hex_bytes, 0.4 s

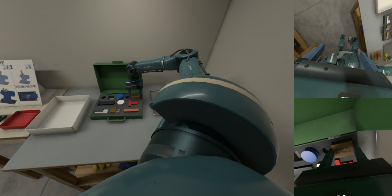R -82 470 576, -1 100 0, 100 1 3, 59. L -327 -44 -92, 0 100 0, 50 0 87, 110. Base. Head -60 41. Camera 519, 0 65 76, 100 0 0

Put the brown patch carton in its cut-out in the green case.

8017F981D800800800800800800800800800800000800800800800800
